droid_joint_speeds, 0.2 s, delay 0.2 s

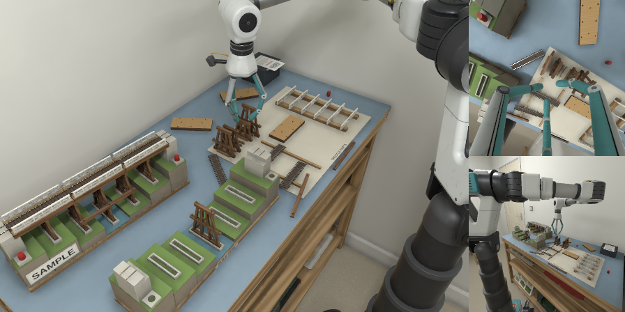R joints 82 88 -91 105 -93 81 -31, 395 -455 153, 0 1 -100, -67 -74 -1, 36, tips 0 -16 199, 25 14 199, -25 14 199. Torso joints 482. Base. Camera 500 480 817, -7 -75 -66, -100 9 0

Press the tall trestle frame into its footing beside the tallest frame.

[-0.10, 0.18, 0.01, -0.24, 0.07, -0.10, -0.43, 0.79, 0.000, 0.000, 0.000, 0.000, 0.000, 0.000, 0.000, 0.000, 0.000, 0.000, 0.000, 0.000, 0.00]
